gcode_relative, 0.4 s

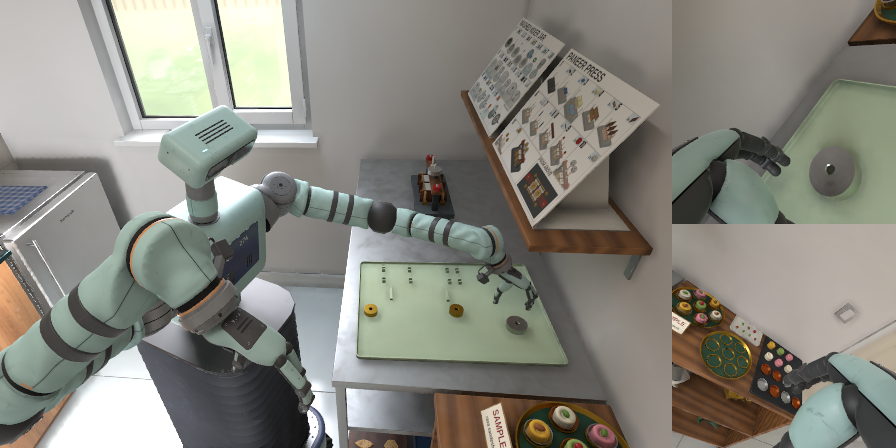R 456 -327 437, 0 0 -100, 100 0 0, 81, tips 13 -10 103, 18 89 104, 3 90 105. L 712 341 59, 0 0 -100, -97 -22 0, 66, tips 13 1 105, 20 -78 106, 5 -78 106. Base. Camera 678 -555 874, -39 72 -57, 89 45 -4

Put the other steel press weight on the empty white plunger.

T1 G91 G1 X0.1 Y-0.7 Z-0.2
T2 G91 G1 X20.1 Y-28.2 Z-14.8 A0.2 B0.0 C-1.0 S66.5
